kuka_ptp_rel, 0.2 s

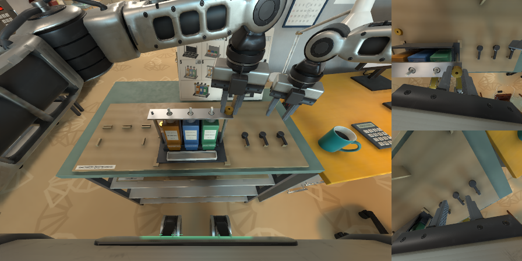R joints 119 55 -125 106 103 -75 68, 430 -274 122, 0 0 -100, -39 -92 0, 42. L joints 96 -3 -83 82 95 -98 -107, 386 -93 186, 0 1 -100, -22 -98 0, 23. Torso joints 388. Base. Head 0 52. Camera 115 0 434, 62 0 -79, 0 -100 0

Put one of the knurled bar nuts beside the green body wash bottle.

R: PTP_REL {A1 -0.02, A2 0.03, A3 -0.01, A4 -0.03, A5 0.00, A6 0.01, A7 -0.06}
L: PTP_REL {A1 -0.93, A2 -0.37, A3 1.05, A4 -0.21, A5 -1.18, A6 -0.99, A7 -24.23}
L: GRIP(12.7)
